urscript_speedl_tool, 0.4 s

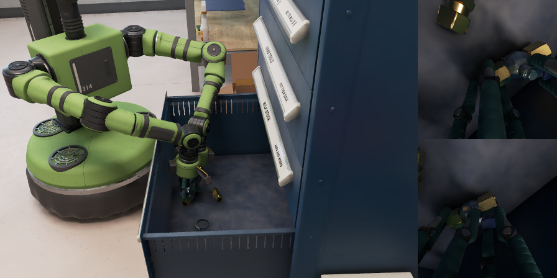R -119 874 953, -14 99 -2, -22 -5 -97, 23. L -96 908 1018, -13 95 -27, -21 -30 -93, 31. Camera 929, -3 57 82, 100 4 0

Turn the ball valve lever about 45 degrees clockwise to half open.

speedl(in_tool([-0.012, -0.005, 0.001, 0.02, -0.09, 0.61]), a=5) # right
rq_move(255) # right
speedl(in_tool([0.000, 0.002, 0.000, -0.01, 0.00, 0.00]), a=5) # left
rq_move(253) # left
